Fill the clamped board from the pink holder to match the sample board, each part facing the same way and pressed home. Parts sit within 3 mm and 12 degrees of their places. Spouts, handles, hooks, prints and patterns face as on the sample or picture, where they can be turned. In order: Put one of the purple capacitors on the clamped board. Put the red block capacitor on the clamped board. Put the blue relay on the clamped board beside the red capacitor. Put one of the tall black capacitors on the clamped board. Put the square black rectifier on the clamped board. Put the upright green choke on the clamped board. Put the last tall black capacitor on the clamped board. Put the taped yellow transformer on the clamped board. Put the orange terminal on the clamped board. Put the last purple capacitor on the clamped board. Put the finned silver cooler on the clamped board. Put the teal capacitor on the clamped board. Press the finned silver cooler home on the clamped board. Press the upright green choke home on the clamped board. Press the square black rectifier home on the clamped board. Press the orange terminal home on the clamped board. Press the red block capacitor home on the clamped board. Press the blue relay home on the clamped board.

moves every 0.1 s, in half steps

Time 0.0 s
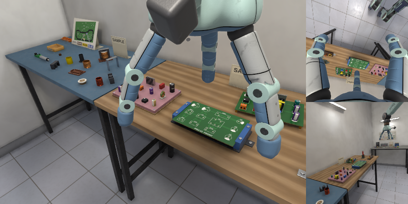C534 R513535297501600500437500578142t500418647i571541647m429541647e434439283

hold
B503502500
B511507500
B522513500
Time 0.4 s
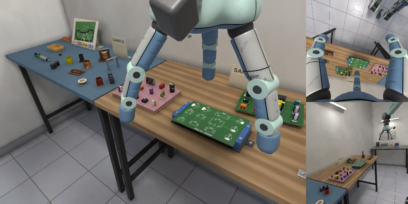C534 R514535300501600501437500578142t500418647i571541647m429541647e434439285

B533519500
B543525500
B549529500
B553531500
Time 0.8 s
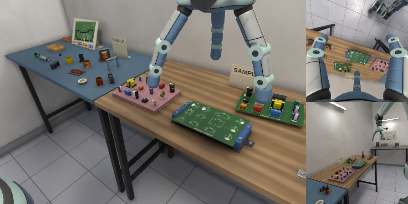C534 R522535321501600501437500578142t500418647i571541647m429541647e442439303

B555532500
B554531500
B551530500
B545527500
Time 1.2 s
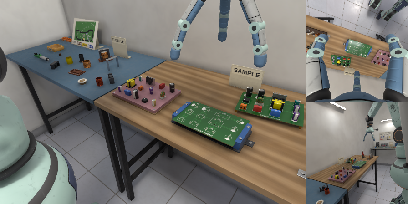C534 R532535346501600500437500578142t500418647i571541647m429541647e451439328

B537522500
B528516500
B517510500
hold
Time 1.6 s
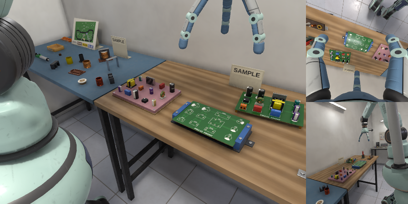C534 R536535358501600500437500578142t500418647i571541647m429541647e457439342

hold
hold
hold
hold
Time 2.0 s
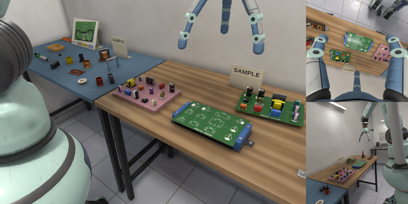C534 R536535357501600500437500578142t500418647i571541647m429541647e456439342

hold
hold
Rt500501500i499500500m501500500
R495500507500496500500t500512500i490494500m510494500
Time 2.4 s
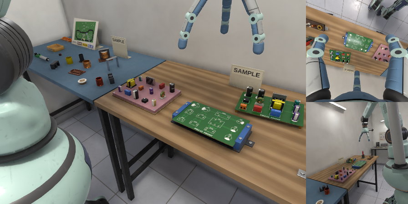C534 R536535357501600500437500578142t500419647i570540647m430540647e457439342

R485500516500492500500
R464500541500480500500t500510499i491495499m509495499
R442500564500468500500t500507499i491495499m509495499
R426498585500458500500t500506500i490495500m510495500
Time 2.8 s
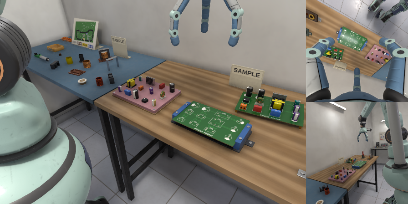C534 R527535368501600500424501565114t500434646i556532646m444532646e452438343

R416500597500450500500t500505500i490494500m510494500
R411506601501448501500t500506500i489494500m511494500
R410512603501448501500t500507500i490494500m510494500
R411526601501448501500t500508500i490494500m510494500
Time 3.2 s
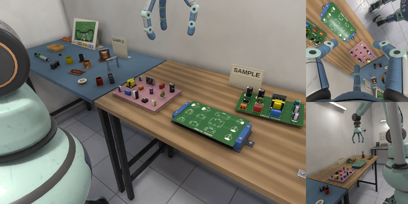C534 R510537387501600500407501536092t500440646i545526647m455526647e445436342

R413544603501448501500t500509500i490494500m510494500
R413570603501448501500t500509500i490494500m510494500
R410592606501448501500t500509500i490494500m510494500
R410610603501450501500t500511500i490494500m510494500
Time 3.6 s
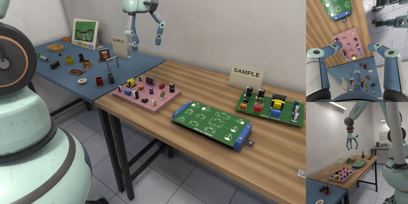C534 R490551409501600499400501498067t500452647i533519647m467519647e449438351

R411622601503450503500t500512500i494497500m506497500
R410632603503448503500t500512500i496497500m504497500
R413632603501448501500t500512500i496498500m504498500
R422618592501454501500t500503499i494497498m506497498
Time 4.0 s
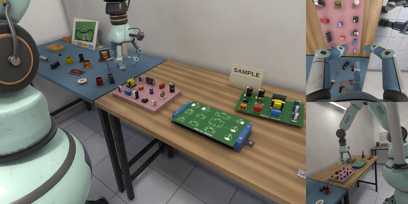C534 R469581434501600499410500457043t500468647i525515647m475515647e454450377

R432604577503462500500t500511496i482490493m518490493
R456582549503474500500t500504499i496497499m504497499
R478560526503486500500t500512497i490494496m510494496
R491538511t500498503i509505504m491505504
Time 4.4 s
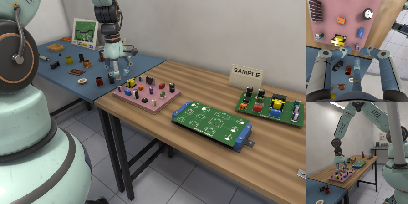C534 R460597443501600500418501442021t500478644i514508643m486508643e453462394

R498520504
R503510500501500501500t500495502
hold
R500500500
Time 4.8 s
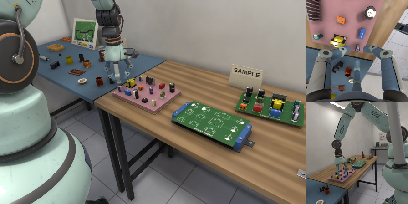C534 R461598443500600500418501442038t500472646i524514647m476514647e453464395

hold
hold
hold
R500504500t500504501i495497500m505497500
R499512501
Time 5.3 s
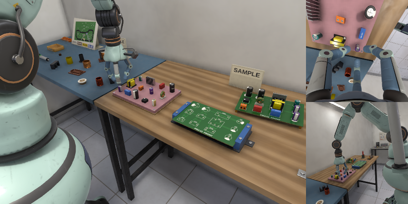C534 R460599443500600501418501442034t500474647i522512647m478513647e453464395

R496524501t500505500i495497500m505497500
R493532501499502501500t500506500i495497500m505497500
R494534500t500506500i495497500m505497500
R499528501t500506500i495497500m505497500
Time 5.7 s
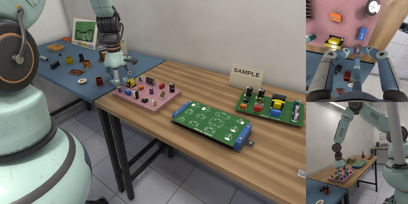C534 R459606444500600500418500443020t500482647i516509647m484509647e454468399

R500516500t500506500i495497500m505497500
Rt500506500i495497500m505497500
Rt500506499i495497499m506497499
Rt500506497i492496496m508496496
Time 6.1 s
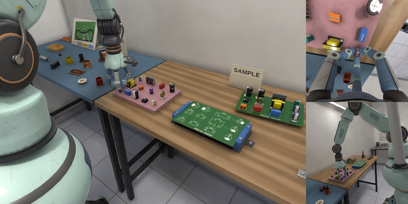C534 R459607444500600500418500443012t500486648i513507648m487507648e454469400

Rt500516490i479488485m521488485
Rt500525483i468482473m532482473
Rt500528481i466480469m534480469
Rt500527482i466481470m534481470
hold
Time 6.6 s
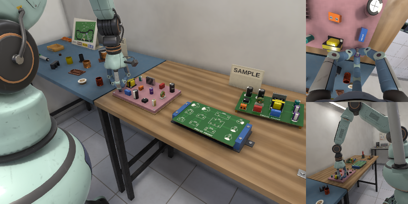C534 R459607444500600500418500443008t500488646i511506646m489506646e454469400

hold
R501488499
R504472496500502500500
R520454484500510500500
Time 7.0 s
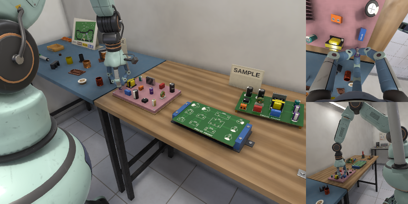C534 R460603443500600500417500444008t500488646i511506646m489506646e454467398

R542442469500520500500
R570458449500532500500
R592482431500540500500
R605494422500546500500
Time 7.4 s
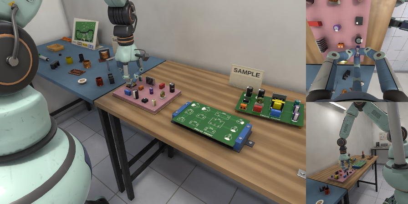C534 R477595431500600501406500467008t500488646i511506646m489506646e460460388

R609498421499550499500
R609500418497550500500
R611500416497550500500
R611500419499550499500
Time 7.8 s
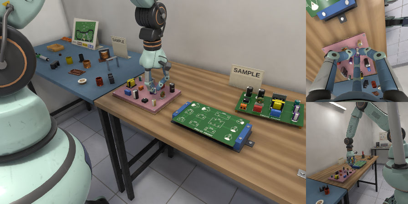C534 R498595415499600500400499500008t500488646i511506646m489506646e471458378

R609500421499550499500
R608502419499550499500
R612502418499550499500
R612500418499550499500
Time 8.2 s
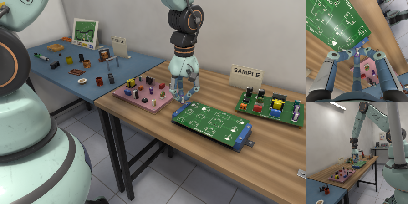C534 R525595395499600501409499541008t500489646i511506646m489506646e483460369

R612500418497552500500
R612500418497550500500
R608502422499548499500
R596502430499544499500
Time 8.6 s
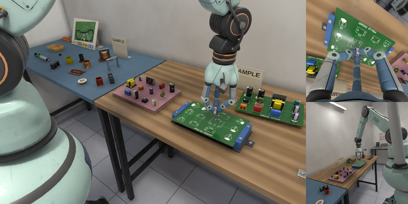C534 R549595378499600500430499571008t500489646i511506646m489506646e494466360

R582504438499538499500
R554510461499524499500
R526518481499512499500
R509520495t500526483
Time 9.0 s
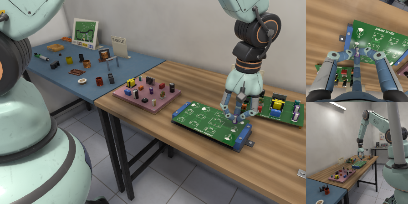C534 R559598370499600500442499582008t500488646i511506646m489506646e501472356

R501514499
R500508500499500499500
hold
Rm535482469
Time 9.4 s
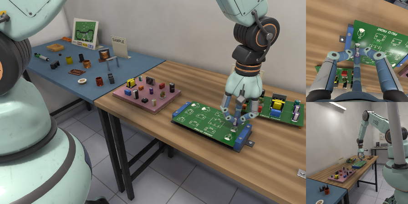C534 R559599370499600500442500582008t500488646i511506646m489506646e502473356

hold
R500502500
R500508500504498502500
R501514499507498502500
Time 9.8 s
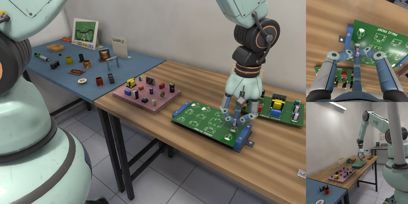C534 R559600370499600501442499581008t500489646i511506646m489506646e502474356

R500514497506498500500
R500510497
R499508499
R501508501
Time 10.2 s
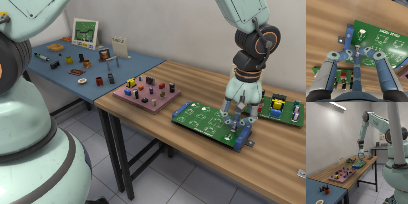C534 R559603370499600503441497581008t500489646i511506646m489506646e503475355

R501504504
R500500506
R497500500
R496502496
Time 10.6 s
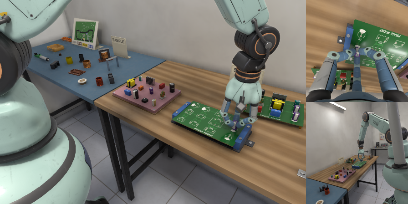C534 R559603370499600503441497581008t500488646i511506646m489506646e504475356

R499502499
R501504501t500525483i465482470
hold
hold
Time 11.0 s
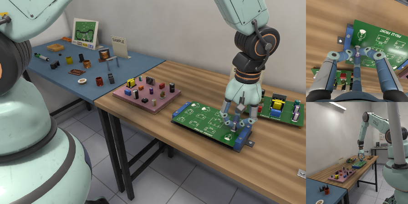C534 R559604370499600503441497581008t500489645i511506646m489506646e504476356

R500510500
R500518500
R499524501
R499528501t500526483i467481471m533481471
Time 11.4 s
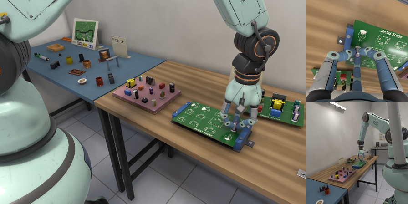C534 R559605370499600503441497581008t500489645i511506646m489506646e504476356

R499530501
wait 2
R499514501t500514493i481489489m519489489
R499504501t500499500i499500500m501500500
R499502501t500498500i501501500m499501500
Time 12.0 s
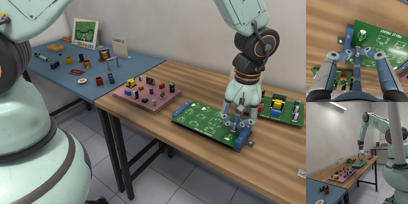C534 R559604370499600503441497581009t500488645i512506646m489506646e504476356

R499500501t500497500i503502500m497502500
R500490500t500491500i507505500m492505500
R499478501t500489500i509506500m491506500
R495470507i506504500m494504500
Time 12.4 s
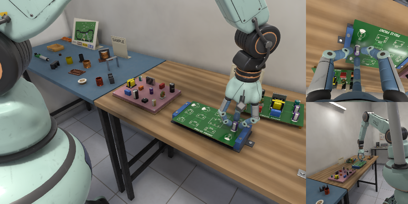C534 R559602370499600503441497581026t500478646i518511646m481511646e503474355

R488470517500496500500t500497501
R472480540500488500500i501500501
R454494565500480500500
R437498585499474499500
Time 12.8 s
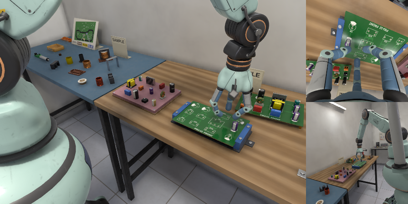C534 R554598376499600503436497577033t500475647i521512646m479512646e498470359

R428500596499472499500
R427500601500470500500
R427500601500470500500
R425500602500470500500
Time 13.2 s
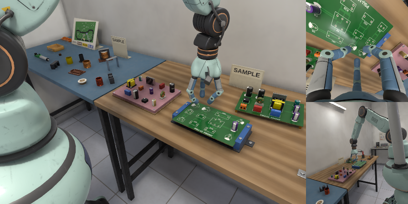C534 R537598400500600501420499559033t500475647i522512647m479513646e490468370

R425500602500470500500
R427500601500470500500
R425500602501470499500
R427500601501470499500
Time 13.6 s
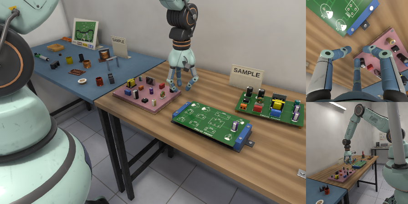C534 R520598422500600501408500540033t500475647i522512647m479513646e482468381

R428500599500470500500
R434504591500472500500
R445508576501478501500
R464518550501486501500
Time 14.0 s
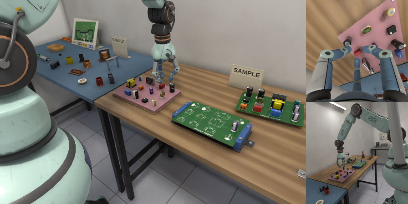C534 R506598441500600501402500521033t500475647i521512647m479513646e475472391

R482528525500492500500
R494528508
R499520501
R500510500501500501500
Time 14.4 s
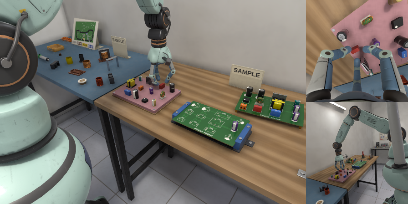C534 R504604445500600500401500517033t500475647i521512647m479513646e474476395

hold
hold
R501506499t500505500i495497500m503498501
R501512499
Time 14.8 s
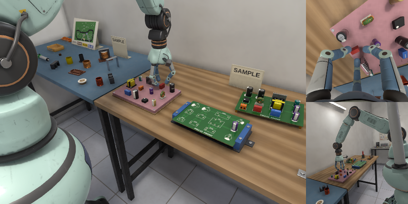C534 R504604445500600501401500517031t500477647i521512647m479512646e475476395

R503520500t500505500i495497500m504497500
R503520500t500502500i499499500
R500514500t500505498i493496497m507496497
Rt500502500i498499500m503499500
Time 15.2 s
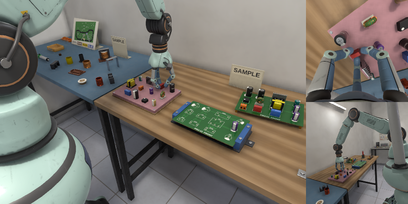C534 R504608445500600501401500517022t500481647i516509647m483510647e476479396

R500500500t500505498i493496497m506496497
Rt500510496i488493493m512493494
Rt500507501i497499501m505497501
Rt500508500i495497500m506497500
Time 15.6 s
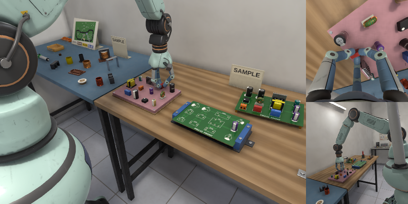C534 R504608445500600501401500517010t500486645i511506645m488507645e476479396

Ri495497500
Ri495497500m506495497
Ri494496499
Ri493495498
Ri493494496
hold
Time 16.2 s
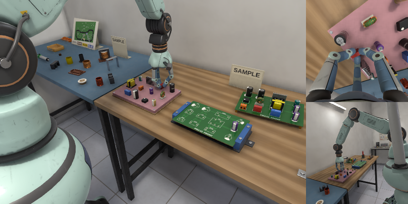C534 R504608445500600501401500517010t500487648i511506648m488508647e476478396

hold
hold
R500492500500502500500
R502476496500504500500
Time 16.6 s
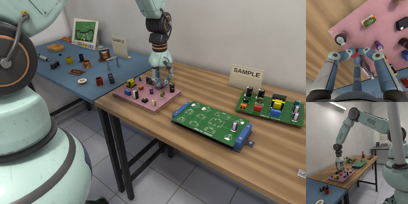C534 R504606445500600501402500518010t500487648i511506648m488508647e476478396

R508450479500514500500
R514432457500530500500
R525444427500550500500
R535470405499566501500
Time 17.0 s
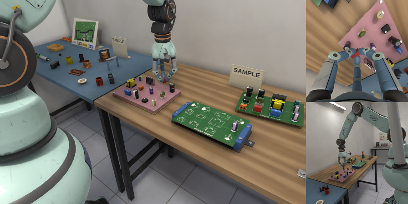C534 R508595433500600501411500545010t500487648i511506648m488508647e475468387

R539490393499574501500
R541498388497578500500
R540500387497580500500
R541500385497580500500
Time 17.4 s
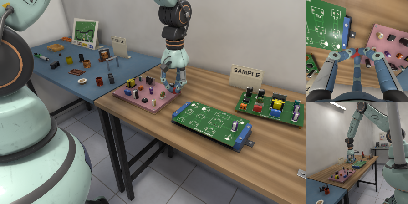C534 R517594408500600501451499587010t500487648i511506648m488508647e479462376

R540500387500578500500
R539500393500576500500
R536504401497570500500
R531510416497558500500
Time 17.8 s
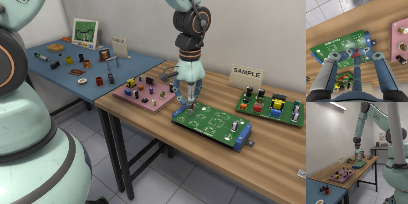C534 R525595388500600501498499600010t500487648i511506648m488508647e484459365

R519522444499538499500
R510532472499520499500
R503530489
R501522499
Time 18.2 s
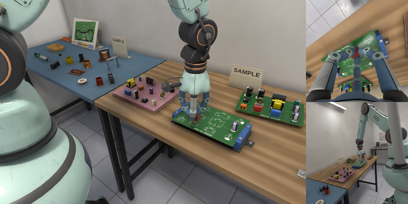C534 R528601380500600500517500598010t500487648i511506648m488508647e488462363

R500512500
R500504500500500500500
hold
hold
R499504501500502500500
